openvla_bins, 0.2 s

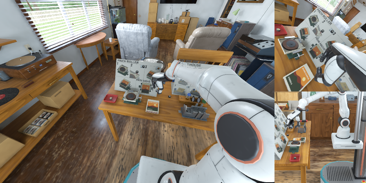R 147 -11 766, -1 72 69, -29 -66 69, 12, tips 24 43 155, 25 91 157, 9 62 105, -14 57 94, -30 56 84. Camera 658, 0 -73 -68

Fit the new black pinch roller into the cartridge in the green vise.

165 130 126 129 140 137 23 128 128 128 128 128 128 128 128 128 128 128 128 128 128 128
